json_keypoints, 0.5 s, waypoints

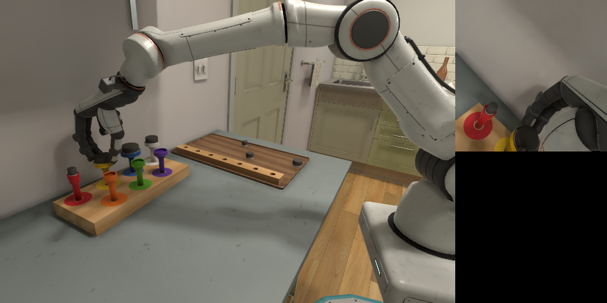R 864 103 978, 6 0 -100, 100 -5 6, 33, tips 20 40 176, 34 94 178, 8 95 177, -14 61 79, -32 60 72. Base. Camera 405 593 1248, 24 -89 -39, -96 -27 3
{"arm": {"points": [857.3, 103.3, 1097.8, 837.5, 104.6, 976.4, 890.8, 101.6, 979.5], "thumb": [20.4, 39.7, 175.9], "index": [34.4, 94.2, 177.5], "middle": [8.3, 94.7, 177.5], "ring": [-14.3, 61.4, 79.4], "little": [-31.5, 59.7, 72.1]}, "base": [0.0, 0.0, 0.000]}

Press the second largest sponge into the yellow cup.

{"arm": {"points": [856.5, 103.2, 1083.0, 841.6, 103.9, 962.3, 880.5, 101.7, 963.8], "thumb": [23.0, 69.4, 167.1], "index": [32.5, 81.4, 174.3], "middle": [7.9, 79.1, 172.7], "ring": [-14.5, 61.7, 79.2], "little": [-30.4, 59.2, 72.4]}, "base": [-0.1, 0.0, 0.000]}
